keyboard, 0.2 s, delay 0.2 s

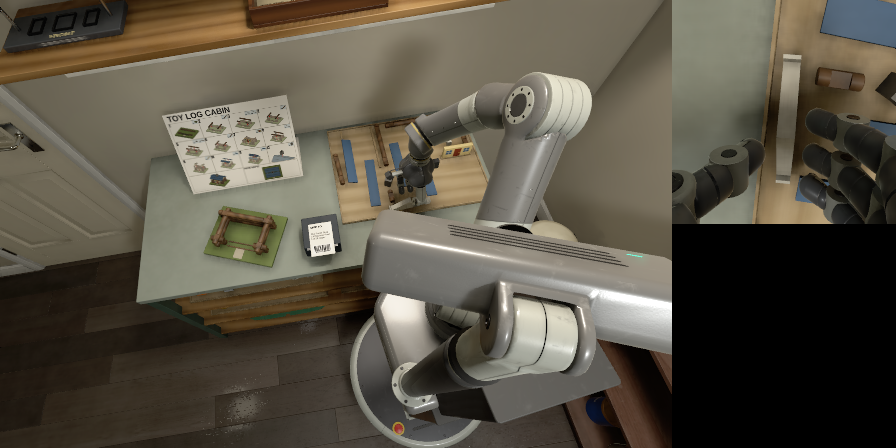R 181 1049 629, 1 100 -6, -22 6 97, 30, tips 0 -28 176, 30 25 178, 0 25 178, -30 25 178. Base. Camera 1137, -7 89 45, 100 7 0

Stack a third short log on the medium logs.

> a3 f11 s1
